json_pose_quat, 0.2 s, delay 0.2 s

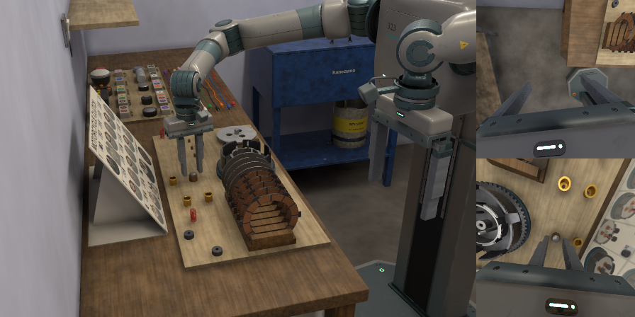R 625 -260 845, 0 0 -100, 100 0 0, 36. L 455 391 1080, 0 0 -100, 0 -100 0, 128. Base. Camera 1021 976 1552, -36 -81 -46, -91 41 -2
{"right": {"position": [0.625, -0.260, 0.845], "rotation": [0.002, -0.708, -0.706, 0.000], "gripper": 0.036}, "left": {"position": [0.455, 0.391, 1.080], "rotation": [0.000, 1.000, 0.000, -0.001], "gripper": 0.128}, "base": [0.000, 0.000, 0.000]}

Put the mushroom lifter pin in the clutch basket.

{"right": {"position": [0.625, -0.259, 0.844], "rotation": [0.001, -0.708, -0.706, -0.004], "gripper": 0.000}, "left": {"rotation": [0.000, 1.000, 0.001, 0.000]}}
